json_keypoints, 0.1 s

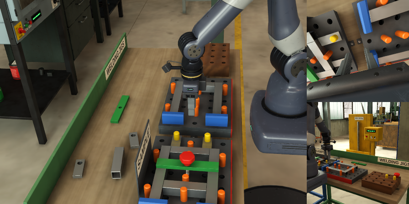R 372 103 130, 0 -1 -100, 0 -100 1, 35. Base. Camera 277 1160 842, 17 -82 -54, -98 -17 -6
{"arm": {"points": [372.6, 103.9, 249.9, 372.6, 130.5, 129.7, 372.4, 75.7, 130.1]}, "base": [0.0, 0.0, 0.000]}

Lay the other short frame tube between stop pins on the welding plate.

{"arm": {"points": [372.2, 104.0, 249.7, 372.2, 130.6, 129.6, 372.1, 75.9, 129.9]}, "base": [7.1, 48.3, 0.000]}
